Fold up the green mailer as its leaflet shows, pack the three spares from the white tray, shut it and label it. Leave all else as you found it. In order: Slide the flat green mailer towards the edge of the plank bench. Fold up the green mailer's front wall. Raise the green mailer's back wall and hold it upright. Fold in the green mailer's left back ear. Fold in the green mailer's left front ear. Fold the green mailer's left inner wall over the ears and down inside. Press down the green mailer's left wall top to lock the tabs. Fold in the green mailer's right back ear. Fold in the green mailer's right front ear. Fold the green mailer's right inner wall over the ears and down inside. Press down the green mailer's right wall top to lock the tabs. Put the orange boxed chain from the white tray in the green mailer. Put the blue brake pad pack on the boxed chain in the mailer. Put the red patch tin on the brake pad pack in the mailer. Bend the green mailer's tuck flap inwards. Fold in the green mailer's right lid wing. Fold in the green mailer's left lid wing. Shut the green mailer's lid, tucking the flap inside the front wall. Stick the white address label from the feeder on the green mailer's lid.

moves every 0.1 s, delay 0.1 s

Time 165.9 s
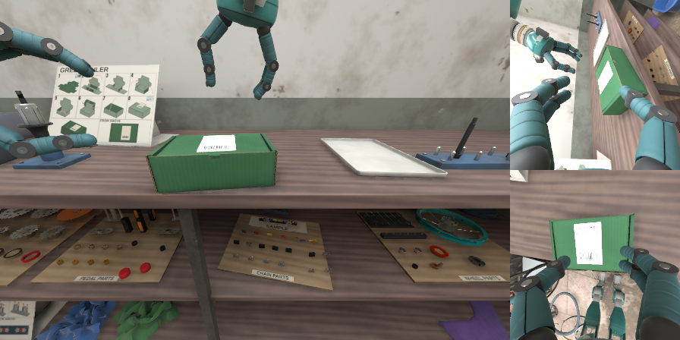C525 R491496338477594525597520514072t500454646i512544647m488544647e571444290 L444503307585521548490597476072t500545646i512456647m488456647e358474215 E500525

done
